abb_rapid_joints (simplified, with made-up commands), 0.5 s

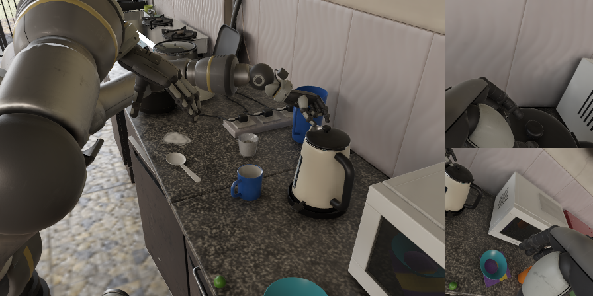R joints 157 24 -74 113 -74 104 -87, 432 6 1288, 0 0 -100, 100 0 0, 81, tips 13 -10 103, 18 89 104, 3 90 105, -11 90 102, -24 88 86. L joints 115 65 -91 80 96 -31 62, 787 357 1085, 40 -70 -59, -86 -50 1, 20, tips 13 -17 104, 13 -62 105, 5 -37 63, -9 -34 56, -18 -33 50. Torso joints 183. Camera 536 -542 1563, -1 85 -53, 100 1 -1
T_ROB_R: MoveAbsJ [157.5,23.9,-74.4,113.4,-74.4,104.0,-87.4], v10, fine, tool0;
T_ROB_R: g_MoveTo 80.6;
T_ROB_R: Set_thumb [12.5,-10.3,103.3];
T_ROB_R: Set_index [17.8,89.0,104.3];
T_ROB_R: Set_middle [3.3,89.6,105.3];
T_ROB_R: Set_ring [-10.6,89.9,102.2];
T_ROB_R: Set_little [-23.7,87.8,85.8];
T_ROB_L: MoveAbsJ [115.3,65.4,-91.2,79.9,95.6,-30.9,61.8], v10, fine, tool0;
T_ROB_L: g_MoveTo 19.9;
T_ROB_L: Set_thumb [12.8,-16.8,104.4];
T_ROB_L: Set_index [12.5,-61.8,105.3];
T_ROB_L: Set_middle [5.4,-36.7,62.7];
T_ROB_L: Set_ring [-8.5,-33.7,55.6];
T_ROB_L: Set_little [-18.3,-33.1,50.5];
Set_torso [182.5];

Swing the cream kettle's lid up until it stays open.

T_ROB_R: MoveAbsJ [157.4,23.9,-74.5,113.3,-74.4,104.0,-87.4], v10, fine, tool0;
T_ROB_L: MoveAbsJ [108.6,63.6,-89.1,78.4,100.4,-20.9,60.1], v80, fine, tool0;
T_ROB_L: g_MoveTo 10.0;
T_ROB_L: Set_thumb [12.8,-22.8,104.4];
T_ROB_L: Set_index [12.6,-54.2,105.4];
T_ROB_L: Set_middle [5.4,-36.7,62.9];
T_ROB_L: Set_ring [-8.5,-33.8,56.1];
T_ROB_L: Set_little [-18.1,-33.2,50.5];
